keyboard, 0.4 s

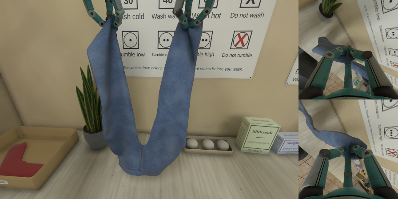R 109 -43 423, 4 81 59, 86 -33 40, 2, tips 0 -12 146, 9 2 147, -6 3 147. L -110 -42 437, 4 81 59, 6 -59 81, 1, tips 0 6 147, 6 -6 146, -11 -7 143. Base. Head 4 24. Camera 1477, 0 41 91, 100 0 0

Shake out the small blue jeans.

R> a7 r108 s33 i18 l1 z37 L> d3 r108 s34 i18 l1 z34
